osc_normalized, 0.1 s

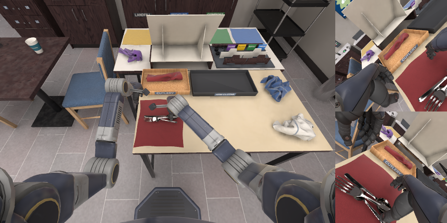R 551 -18 44, 0 0 -100, 100 7 0, 82, tips 16 -1 125, 21 95 126, 4 96 125, -12 94 121, -27 93 108. L 595 155 97, 1 0 -100, -98 19 0, 37, tips 15 -21 125, 21 -73 125, 4 -73 125, -13 -74 122, -27 -76 109. Base. Head 0 56. Camera 105 0 706, 56 0 -83, 0 -100 0

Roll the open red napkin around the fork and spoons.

[0.039, -0.022, 0.022, -0.001, -0.001, 0.029, -0.57, -0.006, -0.002, -0.008, 0.001, -0.015, 0.000, 0.000, -0.033, 0.000, 0.000, -0.026, 0.000, 0.003, -0.029, 0.009, 0.014, -0.004, -0.016, 0.000, 0.000, 0.000, 0.20, 0.000, 0.000, 0.000, 0.000, 0.000, 0.000, 0.000, 0.000, 0.000, 0.000, 0.000, 0.000, 0.001, -0.006, 0.000, 0.000, 0.000, 0.000, 0.000, 0.000]
